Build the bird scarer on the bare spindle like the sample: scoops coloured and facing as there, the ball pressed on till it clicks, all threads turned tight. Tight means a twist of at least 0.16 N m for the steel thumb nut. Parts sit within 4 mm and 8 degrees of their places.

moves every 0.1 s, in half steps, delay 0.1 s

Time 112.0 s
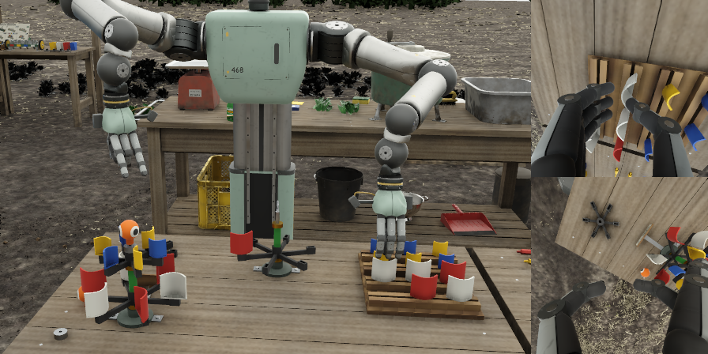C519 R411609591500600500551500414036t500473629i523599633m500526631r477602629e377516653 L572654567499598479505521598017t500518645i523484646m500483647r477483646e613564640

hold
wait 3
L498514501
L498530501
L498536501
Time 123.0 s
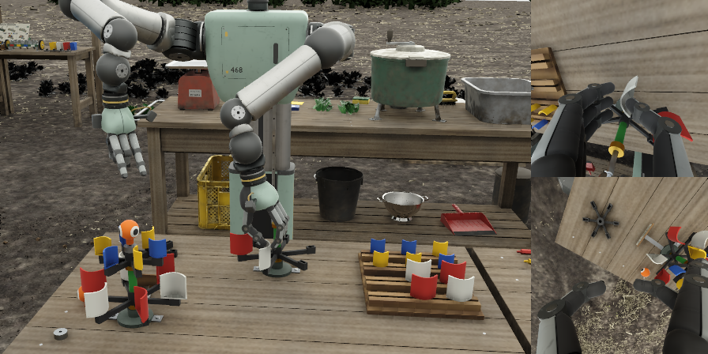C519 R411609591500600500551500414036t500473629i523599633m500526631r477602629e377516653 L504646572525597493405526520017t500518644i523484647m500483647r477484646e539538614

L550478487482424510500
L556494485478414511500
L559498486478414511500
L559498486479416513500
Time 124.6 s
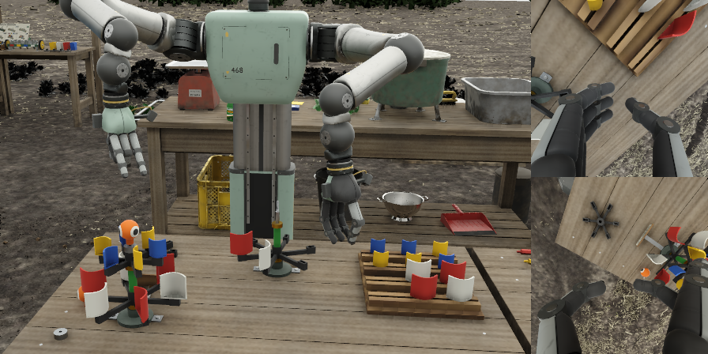C519 R411609591500600500551500414036t500473629i523599633m500526631r477602629e377517653 L548641559512598486561482423017t500518645i523484647m500483647r477484646e585546619

L557498487489412518500e531510513
L555498487489414518500
L557498487489414518500
L555500487491416519500
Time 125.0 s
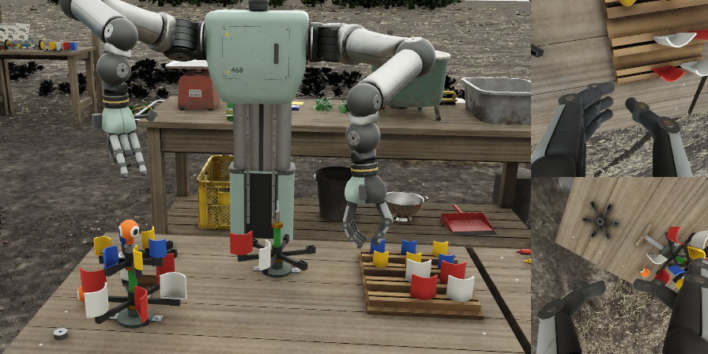C519 R411609591500600500551500414036t500473629i523599633m500526631r477602629e377516653 L560641555508598485597488479017t500518645i523484647m500483647r477484646e594548623

L554498485491416519500
L555498487493416519500
L557498487494416521500
L557498487494414521500
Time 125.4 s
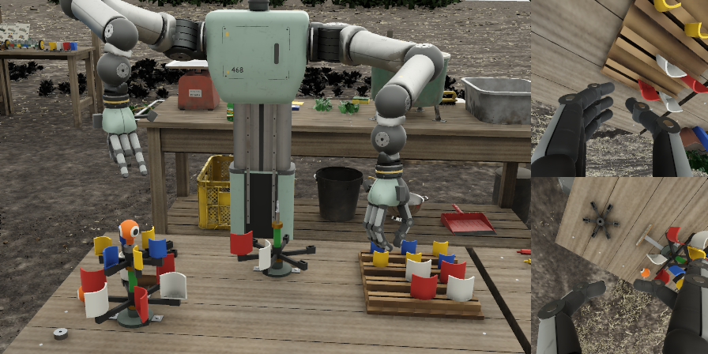C519 R411609591500600500551500414036t500473629i523599633m500526631r477602629e377516653 L573641551504598483587505548017t500518645i523484647m500483647r477484646e601553628

L555498487496416520500
L554498485496414520500e507508508
L553506488496416520500e503510503
L545532490495428518500
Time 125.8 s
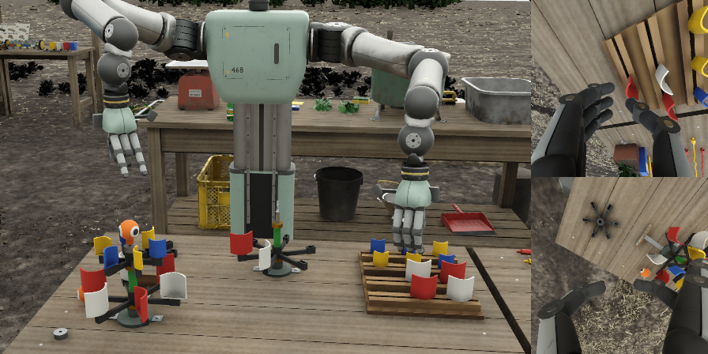C519 R411609591500600500551500414036t500473629i523599633m500526631r477602629e377517653 L583642548501598481547516587017t500518645i523484647m500483647r477484646e604555630

L534560494498446515500
L518560499499470509500
L504540501499488502500
L499518502
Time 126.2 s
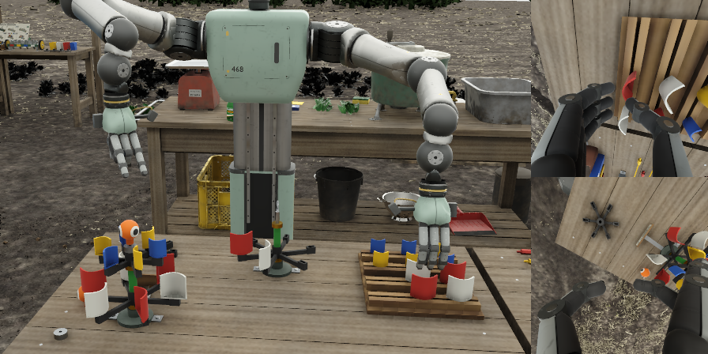C519 R411609591500600500551500414036t500473629i523599633m500526631r477602629e377516653 L591652546498598480507520598017t500518645i523484647m500483647r477484646e603561631

hold
hold
hold
hold
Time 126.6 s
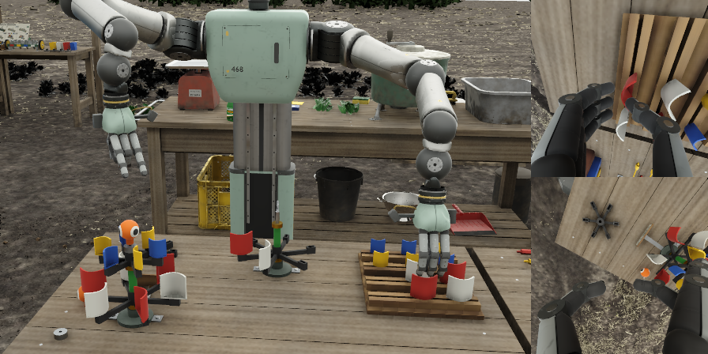C519 R411609591500600500551500414036t500473629i523599633m500526631r477602629e377516653 L591654546499598480505520598017t500518645i523484647m500483647r477484646e603563631

hold
L497498503
L495498504
hold
hold
